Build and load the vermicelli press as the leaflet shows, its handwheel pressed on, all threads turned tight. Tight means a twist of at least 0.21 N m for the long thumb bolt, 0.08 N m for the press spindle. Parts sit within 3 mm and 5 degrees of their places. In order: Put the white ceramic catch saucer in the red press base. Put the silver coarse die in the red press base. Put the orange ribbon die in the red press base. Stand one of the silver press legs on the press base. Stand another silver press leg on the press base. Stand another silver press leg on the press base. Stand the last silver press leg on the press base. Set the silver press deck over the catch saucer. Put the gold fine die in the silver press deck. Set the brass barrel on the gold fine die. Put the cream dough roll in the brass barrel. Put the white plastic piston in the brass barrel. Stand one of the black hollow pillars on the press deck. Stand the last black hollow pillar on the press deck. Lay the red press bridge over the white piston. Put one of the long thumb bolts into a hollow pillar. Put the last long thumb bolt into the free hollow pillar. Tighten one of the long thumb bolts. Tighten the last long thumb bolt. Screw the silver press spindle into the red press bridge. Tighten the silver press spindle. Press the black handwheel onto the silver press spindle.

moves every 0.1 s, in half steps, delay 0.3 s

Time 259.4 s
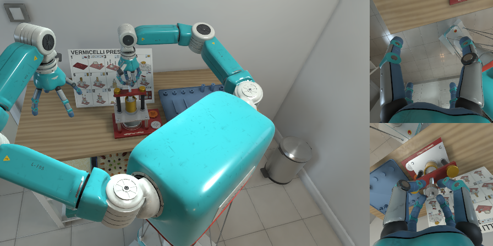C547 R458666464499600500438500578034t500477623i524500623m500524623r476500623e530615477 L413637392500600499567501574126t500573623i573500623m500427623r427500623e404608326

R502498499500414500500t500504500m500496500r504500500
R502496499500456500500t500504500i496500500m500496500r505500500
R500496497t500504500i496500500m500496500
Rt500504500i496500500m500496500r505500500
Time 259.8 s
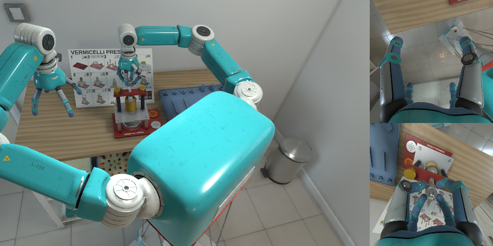C547 R458666464499600500400499509028t500480623i521500623m500521623r479500623e530617477 L413637392500600499567500574126t500573623i573500623m500427623r427500623e404608326

Rt500499500i496500500m500500501r503500500
R502498499500526500500t500501499i499500499m500498499r502500499
R502498499500570500500t500505498i494500498m500493497r507500497
R502498499500600500500t500509496i490500495m500488494r512500494
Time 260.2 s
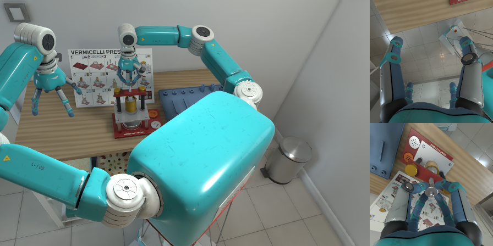C547 R458666464499600500400499498023t500483623i518500623m500519623r482500624e530618477 L413637392500600499567501574126t500573623i573500623m500427623r427500623e404608326

R502498499499610498500i489500494m500488494e499484496
R502498499499612498500i489500495
R502496499500612500500m500489495
R503496498500612500500t500505498i494500497m500493497r508500497
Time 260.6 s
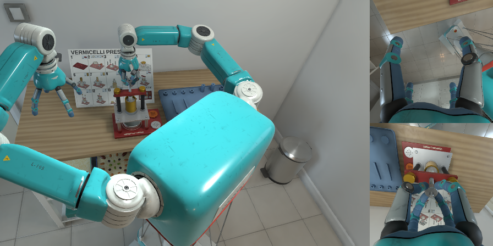C547 R458666464499600500413499549021t500484623i517500623m500518623r483500623e530617477 L413637392500600499567501574126t500573623i573500623m500427623r427500623e404608326

R503496498500612500500
R502496499500612500500i493500497
R502498499500614500500m500492497
R502498499500614500500
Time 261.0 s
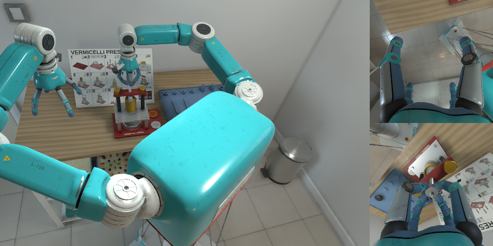C547 R458666464499600500477500597021t500483623i517500623m500518623r483500623e530614477 L413637392500600499567500574126t500573623i573500623m500427623r427500623e404608326

R502496499499612498500
R504498499499612498500e501482494
R503498498500612500500
R503496498502612499500
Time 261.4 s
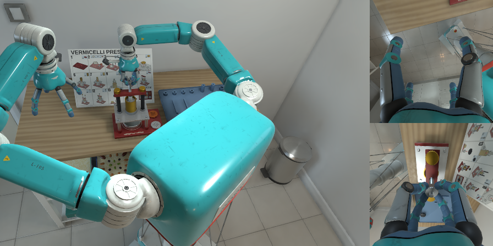C547 R458666464499600500556500583021t500483623i518500622m500518623r483500623e530612476 L413637392500600499567500574126t500573623i573500623m500427623r427500623e404608326

R503498498500612500500t500507497i491500496m500491496r509500496
R503498498500614500500i490500496m500490496r510500495
R504496499500612500500t500508496i489500495m500489495r511500494
R503498498499612498500
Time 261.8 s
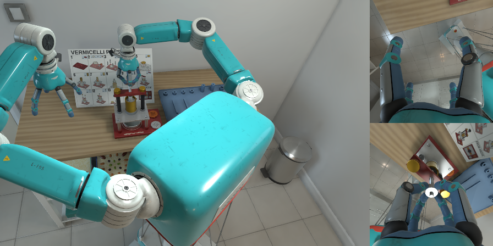C547 R458667464500600500599500515021t500483623i518500622m500518623r483500623e530609475 L413637392500600499567500574126t500573623i573500623m500427623r427500623e404609326

R503496498499612498500r511500495
R503496498500612500500
R503496498500610500500e500478490
R503496498499612498500
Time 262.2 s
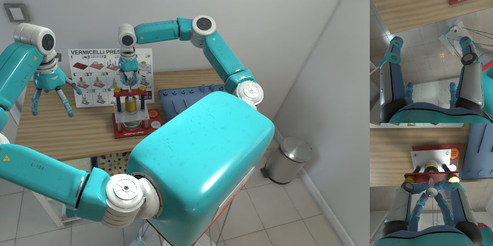C547 R458667464500600499577500436021t500483623i517500622m500517623r483500623e530607474 L413637392500600499567500574126t500573623i573500623m500427623r427500623e404609326

R503496498499614498500
R503496498500614500500
R503496498500612500500
R503496498500610500500t500504499i495500498m500494498r506500498
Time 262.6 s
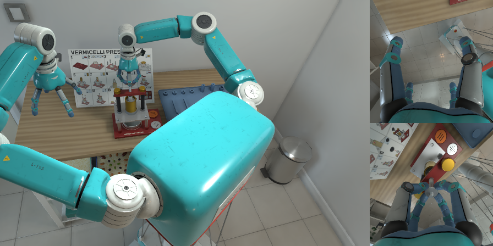C547 R458667464500600499506499400021t500483623i517500622m500517623r483500623e530603472 L413637392500600499567500574126t500573623i573500623m500427623r427500623e404609326

R502496499499612498500t500499500i499500500m500499500r501500500
R502496499499588498500t500498500i502500500m500501500r499500500
R502498499500544500500t500497500i503500500m500503500r497500500
R502498499500488500500t500497499i504500499m500504499r496500499
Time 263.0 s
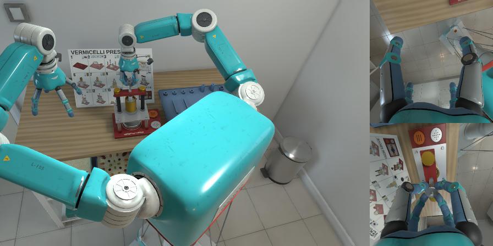C547 R458667464499600500431499428021t500483623i517500622m500518623r482500623e530599470 L413637392500600499567500574126t500573623i573500623m500427623r427500623e404609326

R502498499500432500500t500496500
R502496499501400502500i503500500m500503500r497500500
R502496499501388502500i502500501
R503498498500388500500t500498500
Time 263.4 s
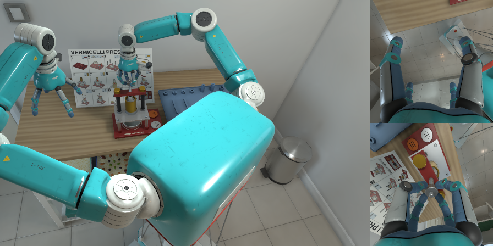C547 R458667464499600499420499440028t500480623i520500622m500521623r479500623e529597469 L413637392500600499567500574126t500573623i573500623m500427623r427500623e404609326

R502498499500388500500r499500500e500514507
R502496499501388502500i501500500m500501500
R502496499501388502500r499500500
R502498499500388500500
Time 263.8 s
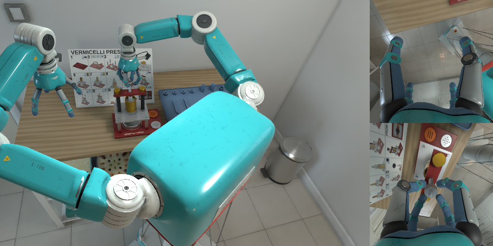C547 R458667464500600499488499401033t500477623i523500623m500523623r477500623e530602471 L413637392500600499567500574126t500573623i573500623m500427623r427500623e404609326

R502498499500388500500
R500498497501388502500
R500496497501388502500
R503498498500388500500
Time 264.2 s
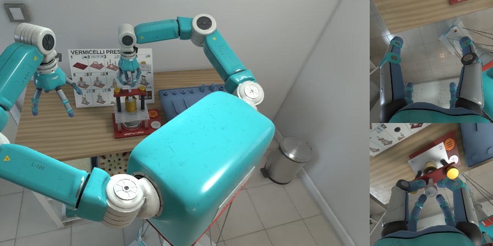C547 R458667464500600499565499424034t500476623i524500623m500524623r477500623e530605473 L413637392500600499567500574126t500573623i573500623m500427623r427500623e404609326

R502498499500388500500
R502498499501386502500e501510504
R500496497501388502500
R502496499500388500500
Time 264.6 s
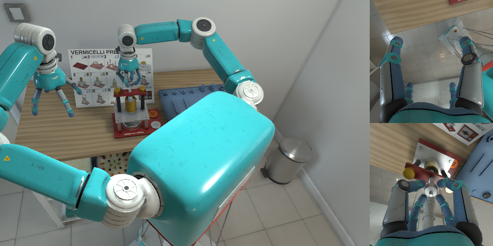C547 R458667464500600500600500496034t500476623i524500623m500524623r476500623e530609475 L413637392500600499567500574126t500573623i573500623m500427623r427500623e404609326

R502498499500388500500
R502498499500388500500
R502498499500386500500
R502496499500388500500
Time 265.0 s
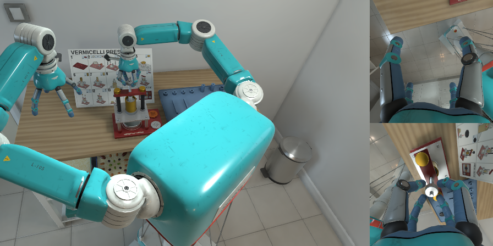C547 R458667464500600500570500571034t500476623i524500623m500524623r476500623e530611476 L413637392500600499567500574126t500573623i573500623m500427623r427500623e404609326

R502496499501388502500e502506503
R502498499500388500500
R502496499500388500500
R500498497500388500500
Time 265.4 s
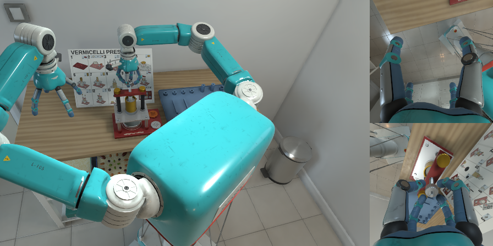C547 R458667464500600500495500600034t500476623i524500623m500524623r476500623e530614476 L413637392500600499567500574126t500573623i573500623m500427623r427500623e404609326

R502498499500388500500
R503498498500386500500t500504500i496500500m500496500r505500500
R502496499501388502500
R502496499501414502500t500504500i496500500m500495500
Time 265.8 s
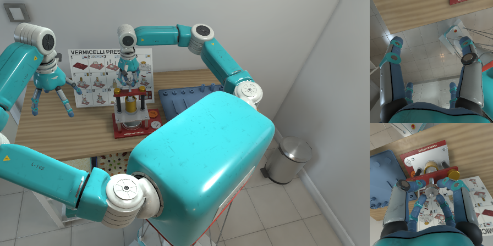C547 R458667464500600500430500572034t500476623i524500623m500524623r476500623e530616477 L413637392500600499567500574126t500573623i573500623m500427623r427500623e404608326

R500498497500456500500t500504500i496500500m500495500r505500500
Rt500504500i496500500m500495500r505500500
Rt500504500i496500500m500495500r503500500
R503496498t500499500i495500500m500501500r500500499
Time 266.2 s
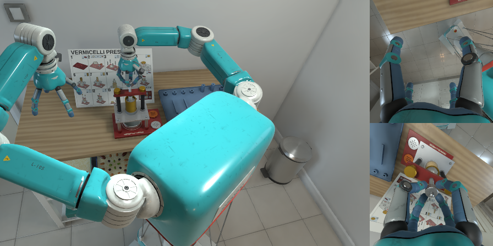C547 R458667464499600500400499500026t500480623i520500623m500520623r481500623e530618477 L413637392500600499567500574126t500573623i573500623m500427623r427500623e404609326

R503498498500526500500t500503498i496500498m500495497r506500497
R502498499500570500500t500506497i491500496m500489495r512500495e502490499
R502498499500600500500i493500496m500490496r510500496
R502496499500612500500t500505498
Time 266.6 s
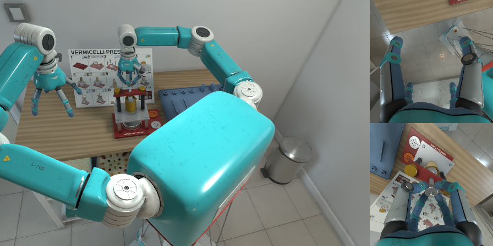C547 R458667464499600500400499500024t500482623i517500624m500519624r481500624e530619477 L413637392500600499567500574126t500573623i573500623m500427623r427500623e404608326

R502496499500612500500i493500496
R502496499500612500500
R503496498500612500500e503486498
R503496498498612501500
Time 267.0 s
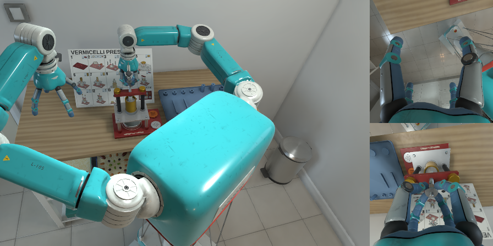C547 R458667464499600500425500566021t500483622i517500623m500518623r482500623e530617477 L413637392500600499567501574126t500573623i573500623m500427623r427500623e404608326

R503496498500612500500
R503496498500612500500t500505498i491500497m500490496r510500496
R503496498500612500500t500506497i490500495m500489495r511500495
R503496498500614500500t500507497i489500495m501488494r512500494
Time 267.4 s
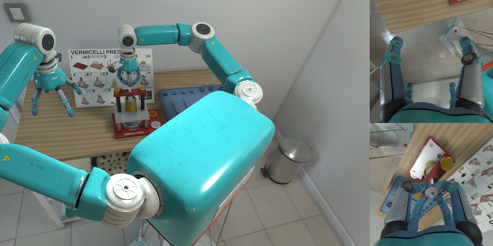C547 R458667464499600500498500600021t500483622i517500623m500518623r483500623e530614477 L413637392500600499567500574126t500573623i573500623m500427623r427500623e404608326

R503496498500612500500m501488495e501482494
R503496498500612500500m501489495
R503496498500612500500m501489495
R503496498500612500500
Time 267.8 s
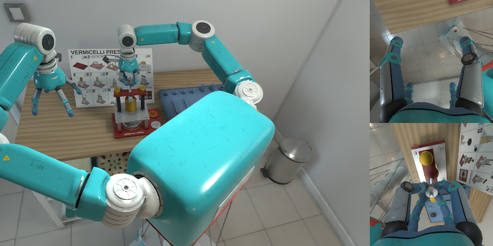C547 R458667464500600500572500569021t500483622i517500623m500517623r483500623e530612476 L413637392500600499567500574126t500573623i573500623m500427623r427500623e404608326

R503496498500612500500
R503496498500612500500
R503496498500612500500m501489495
R503496498500614500500m501489495e499480491
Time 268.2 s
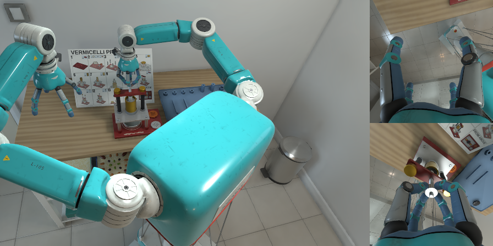C547 R458667464500600500600500494021t500483623i517500623m500517623r483500623e530609475 L413637392500600499567500574126t500573623i573500623m500427623r427500623e404608326

R503496498499612498500t500506497i491500496m501490496r511500495
R503496498500612500500t500507497i490500496m502489495r512500495
R503496498500612500500m502489495
R503496498500614500500m502489495
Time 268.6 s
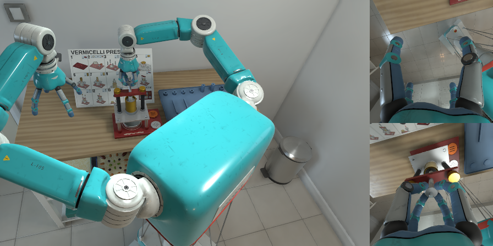C547 R458667464500600500563500422021t500483623i517500623m500517623r483500623e530606474 L413637392500600499567500574126t500573623i573500623m500427623r427500623e404608326

R502496499500612500500t500506497i491500496m502490495
R502496499500612500500t500507497m502489495r513500494
R503496498500612500500t500504499i495500498m501494498r507500498e498478487
R502496499500612500500t500500501i499500500m500499500r499500500
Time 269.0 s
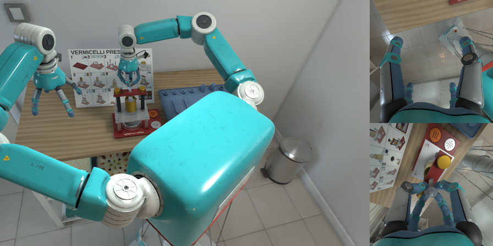C547 R458668464499600500485500401021t500483623i517500623m500517623r483500623e530603472 L413637392500600499567500574126t500573623i573500623m500427623r427500623e404608326

R502496499500586500500t500498500i501500500m500501500r498500500
R502498499500544500500t500497500i503500500m500503500r497500500
R502498499500488500500t500496499i504500499m500504499r497500499
R502496499500432500500r496500500
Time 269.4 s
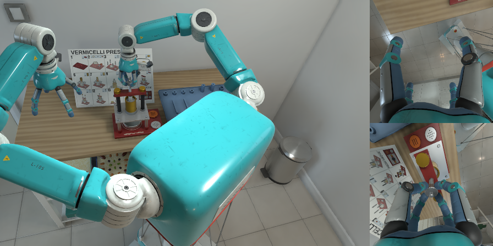C547 R458667464499600500419499442023t500482623i518500623m500518624r481500624e529598469 L413637392500600499567500574126t500573623i573500623m500427623r427500623e404608326

R502496499500398500500i504500500m500503500
R502498499500388500500t500498500
R502498499500388500500r499500500
R502498499500388500500m500501500
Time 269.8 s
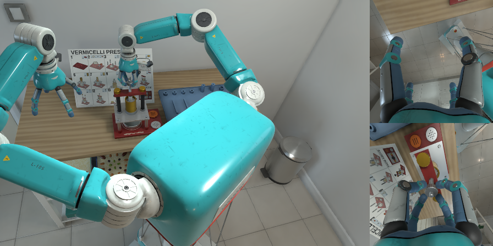C547 R458667464499600500433499426030t500478623i521500622m500522623r478500623e529599469 L413637392500600499567500574126t500573623i573500623m500427623r427500623e404608326

R502496499500388500500
R502496499500388503500
R502498499500386503500e503512508
R502498499501386502500
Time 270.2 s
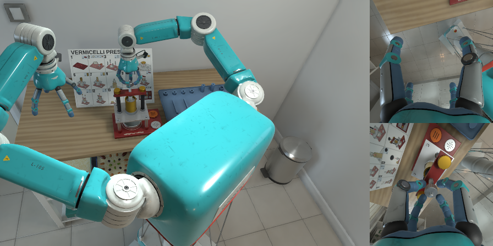C547 R458668464500600499509499400033t500477623i523500623m500523623r477500623e530603472 L413637392500600499567500574126t500573623i573500623m500427623r427500623e404608326

R502498496502388499500
R502498496500390500500
R502496499501388502500
R503496500501388502500
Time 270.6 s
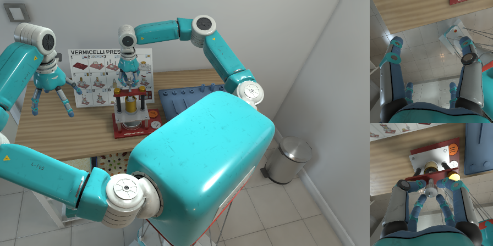C547 R458668464499600500580500440033t500477623i523500623m500523623r477500623e530606474 L413637392500600499567500574126t500573623i573500623m500427623r427500623e404608326

R502496499500388500500
R502498499500388500500
R500498497500388500500
R502496499500388500500e501506502
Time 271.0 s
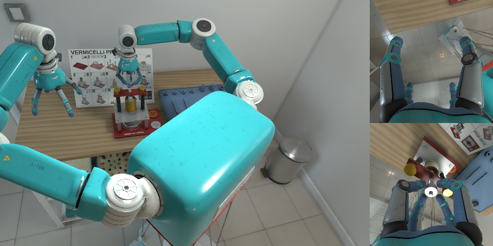C547 R458667464500600500598500517033t500477623i523500623m500523623r477500623e530610475 L413637392500600499567500574126t500573623i573500623m500427623r427500623e404608326

R502498499501388502500
R502496499501388502500
R502498499500390500500
R502498499500388500500
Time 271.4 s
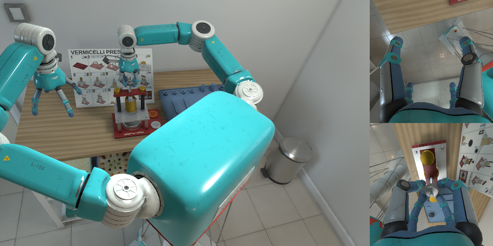C547 R458667464500600500553500585033t500477623i523500623m500523623r477500623e530613476 L413637392500600499567500574126t500573623i573500623m500427623r427500623e404608326

R500498497500388500500
R500496497500388500500
R502496499500388500500
R502498499500388500500
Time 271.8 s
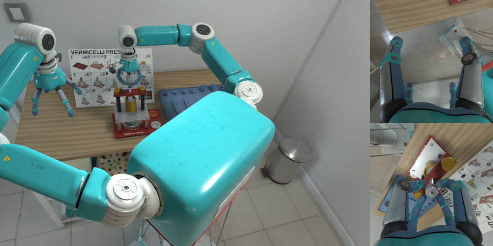C547 R458668464500600500484500599033t500477623i523500623m500523623r477500623e530615477 L413637392500600499567500574126t500573623i573500623m500427623r427500623e404608326

R502498499501386502500t500504500i496500500m500495500r505500500e501504502
R502496499501388502500
R503496498500414500500i495500500m500495500r506500500
R502498499500456500500t500504501i495500500m500495500r506500500
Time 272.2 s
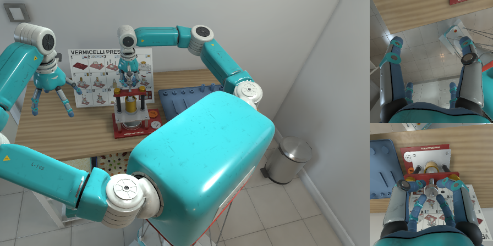C547 R458668464499600500411500546033t500477623i523500623m500523623r477500623e530618477 L413637392500600499567500574126t500573623i573500623m500427623r427500623e404608326

R502498499t500504501i495500500m500497500r504500500
Rt500504500i498500500m500500499r500500499
Rt500502499i497500499m500496499r505500498
R502498499500526500500t500505497i492500496m500490496r511500495
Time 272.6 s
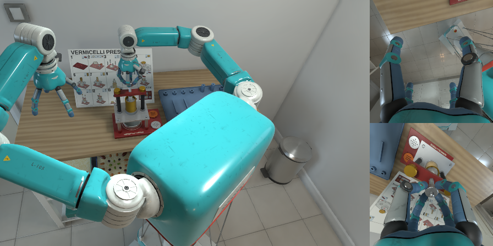C547 R458668464499600500400499498024t500482623i518500623m500519624r482500624e530618477 L413637392500600499567500574126t500573623i573500623m500427623r427500623e404609326

R502498499500568500500t500508496i488500494m500485494r516500493
R502498499499600498500r514500494
R502496499499612498500m500487494
R502496499500612500500
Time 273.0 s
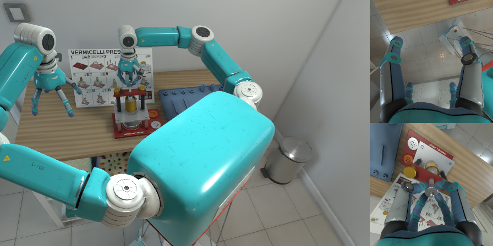C547 R458668464499600500400499505022t500483623i517500623m500518623r482500624e530618477 L413637392500600499567500574126t500573623i573500623m500427623r427500623e404609326

R503496498500612500500
R503496498500614500500e500484497
R502498499500614500500
R502498499500612500500
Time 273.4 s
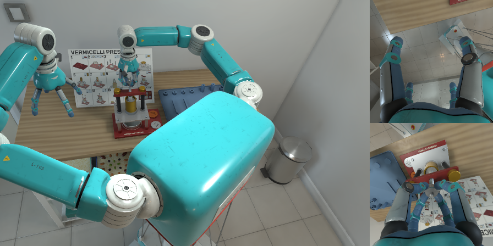C547 R458668464499600500439500580021t500483623i517500623m500517623r483500623e530617477 L413637392500600499567500574126t500573623i573500623m500427623r427500623e404609326

R502496499500612500500
R502496499500612500500
R503498498500612500500
R503496498500612500500
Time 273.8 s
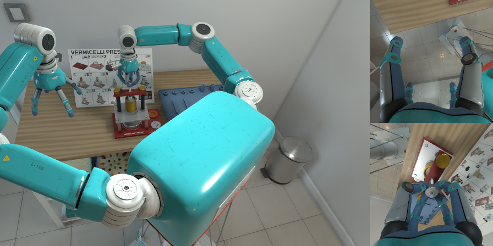C547 R458668464499600500518500598021t500483623i517500623m500517623r483500623e530614477 L413637392500600499567501574126t500573623i573500623m500427623r427500623e404608326

R502496499499612498500e500482493
R502498499499614498500
R503496498500614500500
R504496499500614500500
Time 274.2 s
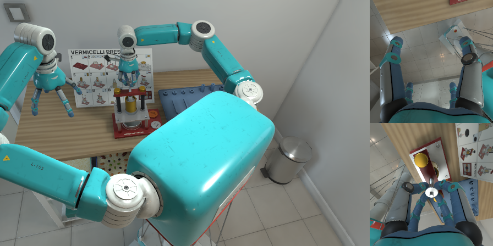C547 R458668464500600500584500554021t500483623i517500623m500517623r483500623e530612476 L413637392500600499567500574126t500573623i573500623m500427623r427500623e404608326

R504498499500612500500
R503496498500612500500
R503496498500612500500
R503498498499612498500
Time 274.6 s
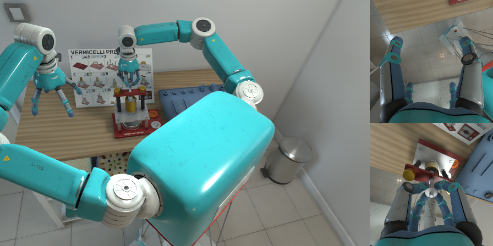C547 R458668464500600499597500474021t500483623i517500623m500517623r483500624e530609475 L413637392500600499567500574126t500573623i573500623m500427623r427500623e404609326

R503496498499612498500
R503496498499612498500e497478490
R503498498500612500500
R503496498502612499500
